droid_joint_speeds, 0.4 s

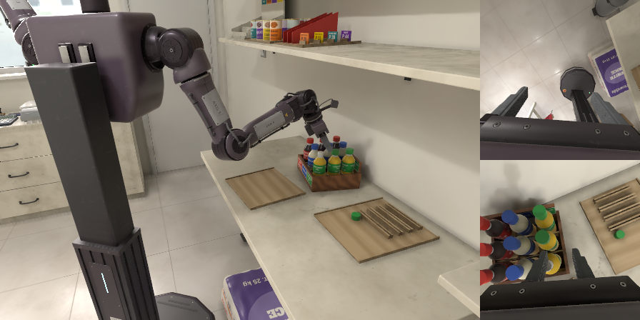R joints 0 21 33 93 4 -83 39, 415 -630 196, 13 -45 -88, -96 -27 -1, 42. L joints -18 137 32 109 -79 44 135, 431 298 508, 0 0 -100, 0 -100 0, 110. Torso joints 936. Base. Camera -700 -607 647, 87 26 -42, 27 -96 -4

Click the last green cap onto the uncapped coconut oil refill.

[-0.14, -0.29, 0.68, -0.11, -0.36, 0.43, -0.45, 0.62, 0.00, 0.00, 0.00, 0.00, 0.00, 0.00, 0.00, 0.00, 0.000, 0.000, 0.000, 0.000]
